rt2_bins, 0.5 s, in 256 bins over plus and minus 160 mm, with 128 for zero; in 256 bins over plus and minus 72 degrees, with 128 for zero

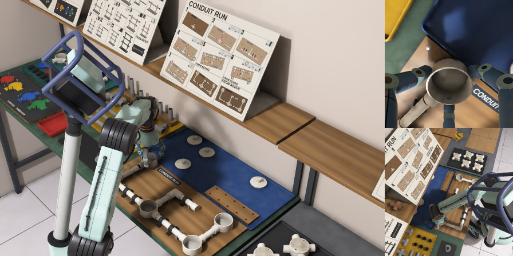R 296 379 39, 0 0 -100, 54 -84 0, 58, tips 0 -35 146, 32 19 146, -33 19 146. Base. Camera -88 -1115 1294, 29 76 -58, 93 -36 0

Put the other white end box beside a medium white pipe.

0 127 128 125 128 128 128 178 128 128 128 128 128 128 128 128 128 128 128 128
